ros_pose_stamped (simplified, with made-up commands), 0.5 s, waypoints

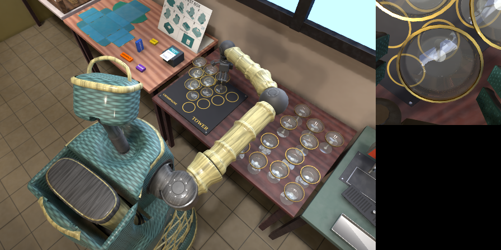R 860 43 124, 0 1 -100, 94 35 0, 112. Base. Camera -116 -419 1279, 42 33 -85, 57 -82 -3
pose: {position: {x: 0.8603, y: 0.0434, z: 0.1243}, orientation: {x: -0.571, y: -0.821, z: -0.003, w: 0.004}}
gripper: {position: 0.1115}
base: {forward: 0.0000, left: 0.0000, turn_left: 0.000}

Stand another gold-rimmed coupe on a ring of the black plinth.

pose: {position: {x: 0.8342, y: -0.0238, z: 0.1743}, orientation: {x: -0.611, y: -0.791, z: -0.003, w: 0.004}}
base: {forward: -0.0003, left: 0.0000, turn_left: 0.000}
